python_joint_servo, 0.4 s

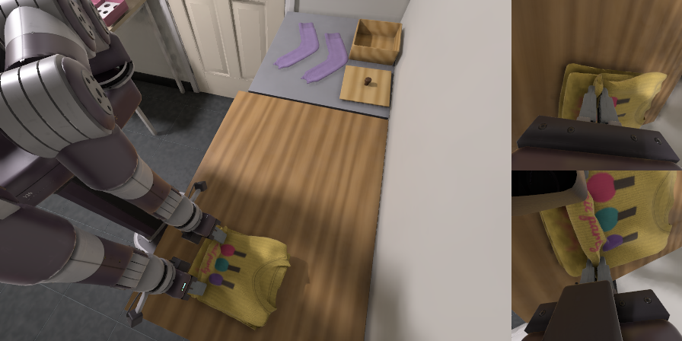R joints -17 60 27 96 1 -25 -87, 449 -69 69, 36 11 -93, 90 21 37, 9. L joints -29 66 13 108 34 -28 -81, 415 61 72, 37 10 -92, 90 21 38, 10. Torso joints 871. Base. Camera 626 15 728, -32 37 -87, 83 56 -7
right.servo_j([-0.305, 1.041, 0.468, 1.674, 0.020, -0.428, -1.514])
right.gripper.move(0.009)
left.servo_j([-0.504, 1.160, 0.228, 1.877, 0.592, -0.490, -1.415])
left.gripper.move(0.010)
torso.move(0.871)
base.move(0.000, 0.000, 0.000)

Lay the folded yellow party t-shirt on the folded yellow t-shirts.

right.servo_j([-0.299, 1.033, 0.478, 1.690, 0.011, -0.432, -1.469])
right.gripper.move(0.005)
left.servo_j([-0.509, 1.162, 0.227, 1.877, 0.580, -0.482, -1.441])
left.gripper.move(0.006)
